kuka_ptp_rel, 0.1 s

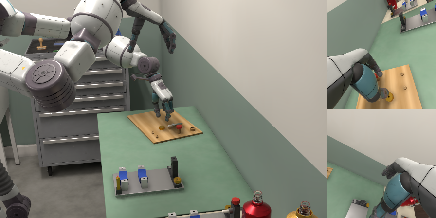R joints 88 37 -50 110 54 -105 54, 700 -122 523, 0 0 -100, 100 0 0, 119, tips 21 -14 152, 30 130 154, 6 130 155. L joints 80 52 -88 85 90 -38 -22, 749 264 96, 0 2 -100, -67 74 2, 23, tips 21 -28 153, 22 -88 155, 9 -55 93. Torso joints 545. Camera 699 -1644 892, 3 93 -37, 100 -3 -2

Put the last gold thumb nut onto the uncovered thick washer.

L: PTP_REL {A1 -1.01, A2 0.03, A3 0.65, A4 -1.25, A5 1.76, A6 -0.05, A7 -3.18}
